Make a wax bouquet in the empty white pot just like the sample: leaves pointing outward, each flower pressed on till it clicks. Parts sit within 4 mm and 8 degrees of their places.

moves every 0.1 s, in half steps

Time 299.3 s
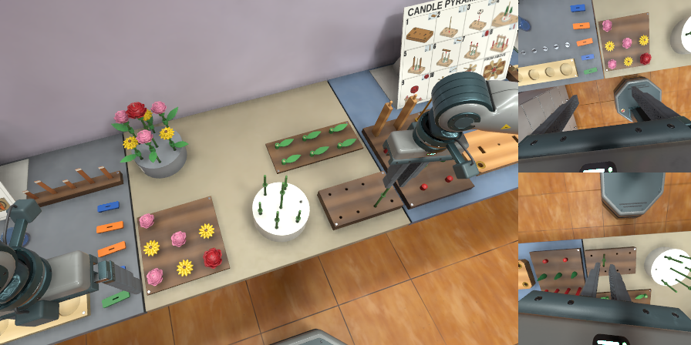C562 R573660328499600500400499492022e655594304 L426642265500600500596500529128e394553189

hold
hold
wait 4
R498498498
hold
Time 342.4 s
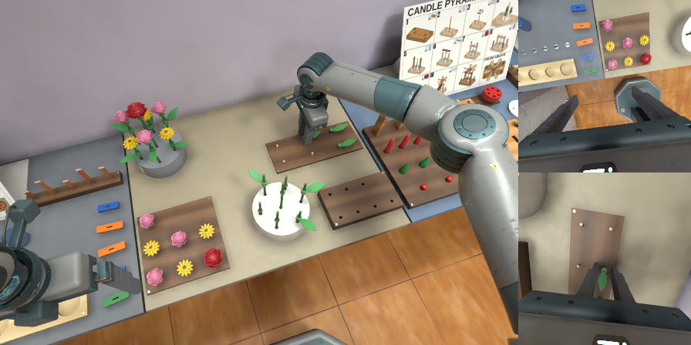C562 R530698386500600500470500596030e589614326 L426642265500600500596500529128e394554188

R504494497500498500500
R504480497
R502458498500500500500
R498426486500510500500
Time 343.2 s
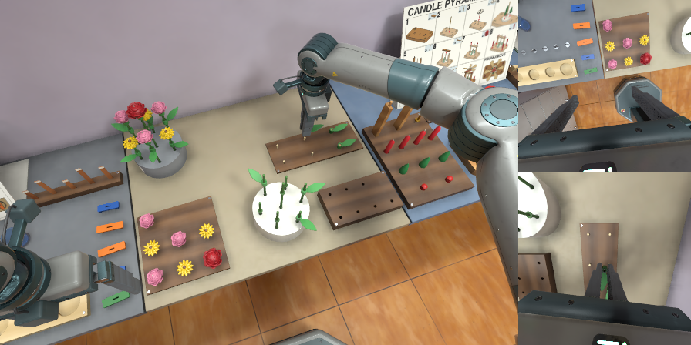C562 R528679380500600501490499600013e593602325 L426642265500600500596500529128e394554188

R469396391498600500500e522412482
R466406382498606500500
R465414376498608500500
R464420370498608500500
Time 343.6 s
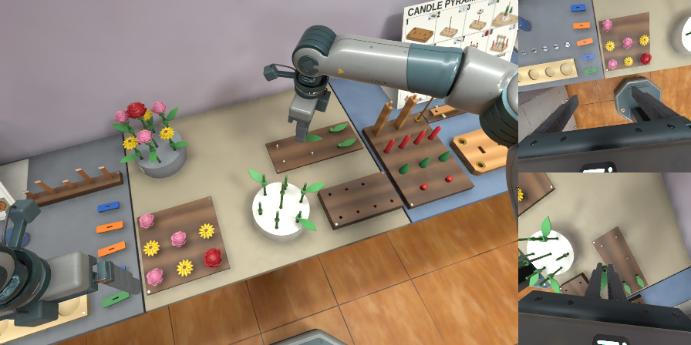C562 R523664363500600501544499590013e597588322 L426642265500600500596500529128e394554188

R461424368498608500500
R461428366498606500500
R459432365498606500500e481416467
R458438361498606500500e474412462
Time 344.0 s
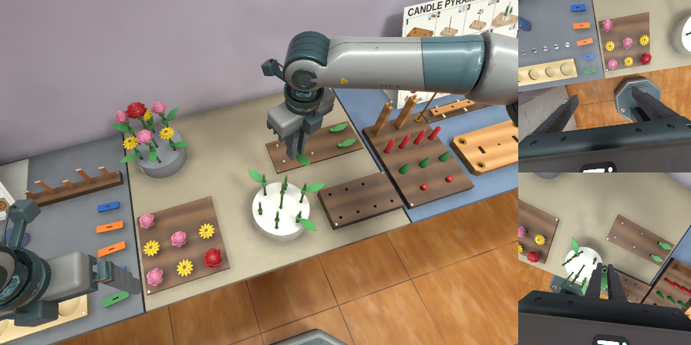C562 R516652343500600501586499551013e597575317 L426642265500600500596500529128e394554189

R458446359498606500500
R460460358498602500500
R461478364498592500500
R468506386498570500500
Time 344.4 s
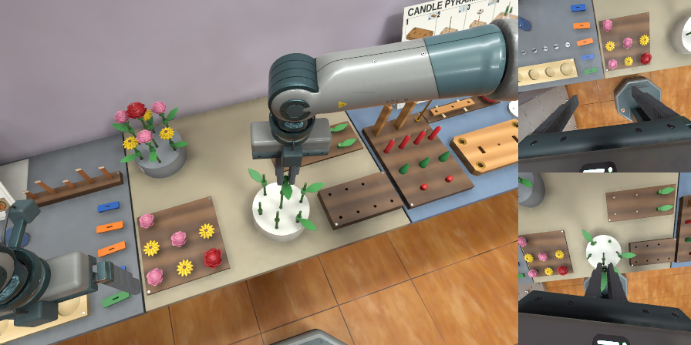C562 R509645321500600500600500498013e592561311 L426642265500600500596500529128e394553189

R476532413498548500500
R485544446498526500500
R493544471
R498532486
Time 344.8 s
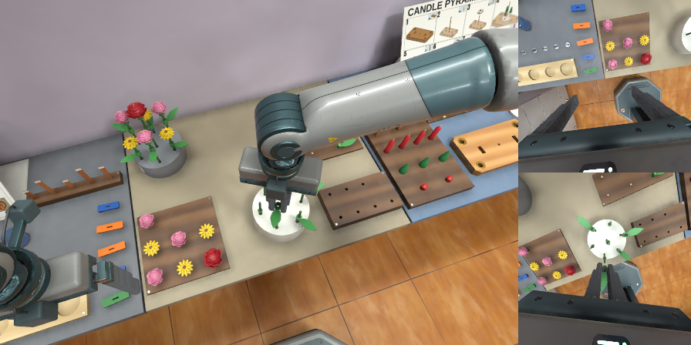C562 R506651310501600500597499477013e587559309 L426642265500600500596500529128e394553189

R501522494
R501512496
hold
hold
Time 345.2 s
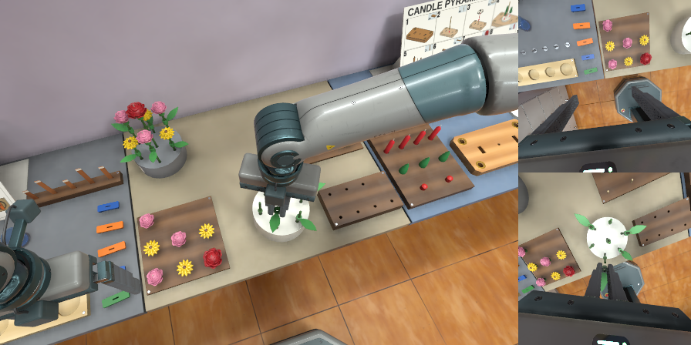C562 R506654309501600499597499477013e587560309 L426642265500600500596500529128e394553189

hold
R504498499
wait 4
R504502501
R505506503
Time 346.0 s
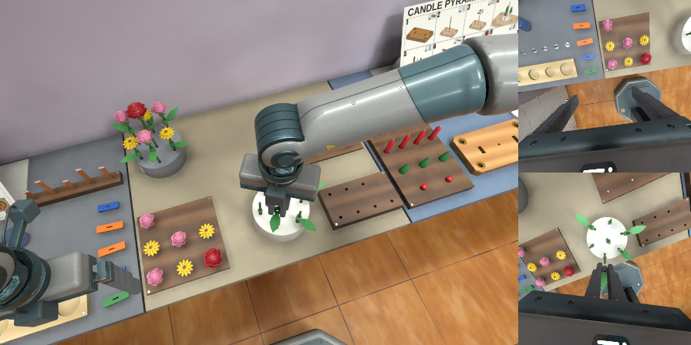C562 R506654310501600499597499477013e587560310 L426642265500600500596500529128e394553189

R505510505500502500500
R505512507
R505512507
R505512505
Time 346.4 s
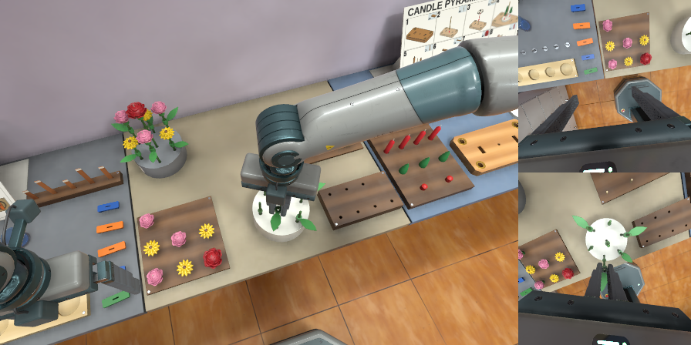C562 R506656311501600499597499476013e587562310 L426642265500600500596500529128e394553189

R504512501
R502512500
R502514500
R502514500
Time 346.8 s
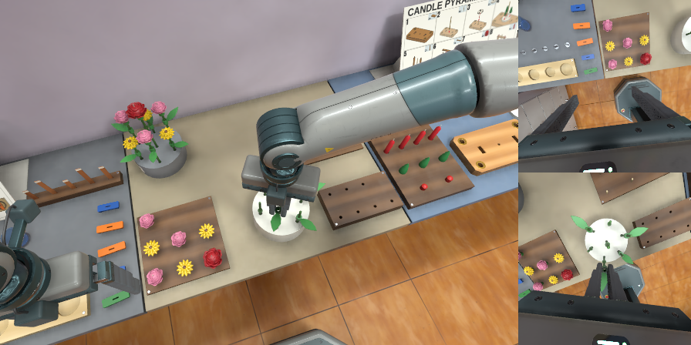C562 R506658311501600499597499476013e587563311 L426642265500600500596500529128e394553189

R502514500
R502514498
R504514497
R504514497
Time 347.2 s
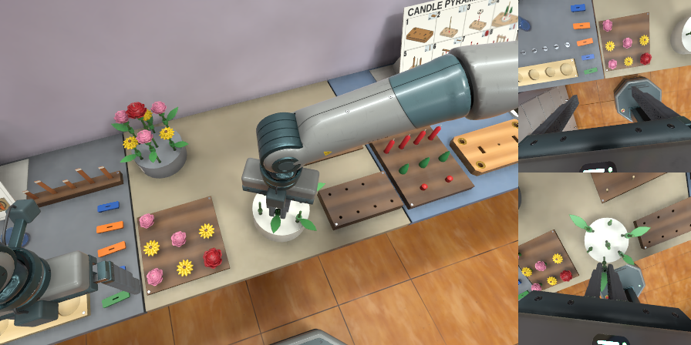C562 R506661311501600499597499476013e586564312 L426642265500600500596500529128e394553189

R504514499
R502514500
R502514500
R502514500e494504501
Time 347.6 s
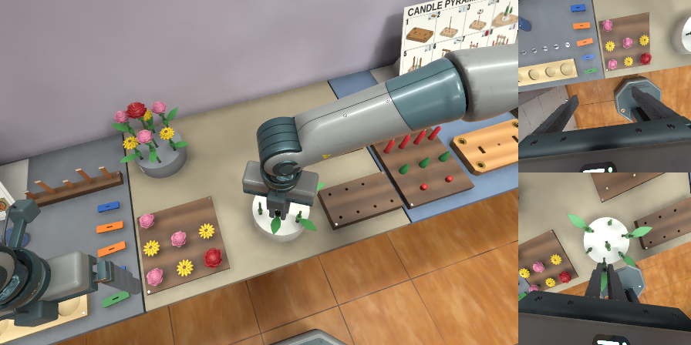C562 R506663311501600499597499476013e586565312 L426642265500600500596500529128e394553189

R502514500
R502512498
R504512497
R504514497
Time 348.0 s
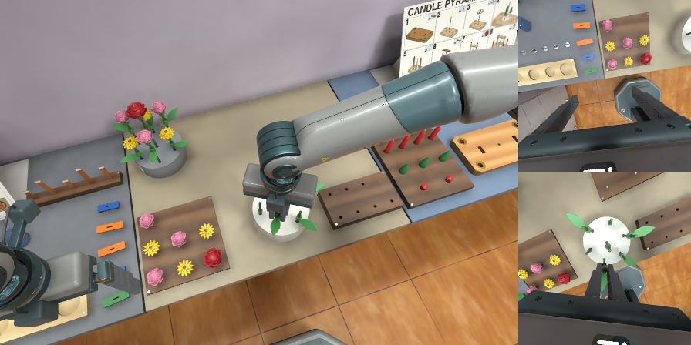C562 R506666311501600499597499476013e585565312 L426642265500600500596500529128e394554189

R504514499
R502514500
R502514500
R502514500
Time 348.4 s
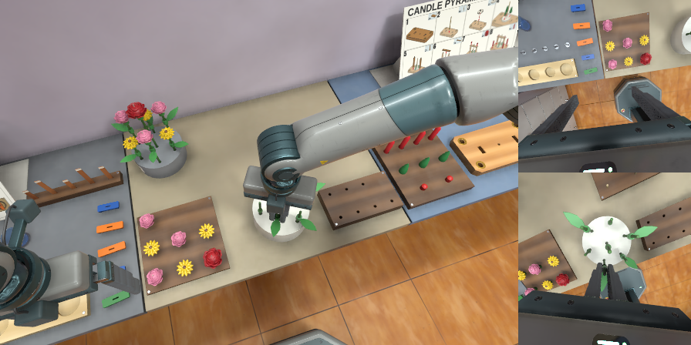C562 R506668311501600499597499476013e584567313 L426642265500600500596500529128e394554189

R502514498
R502514498500500502514
R502508498500500502513
R502504500
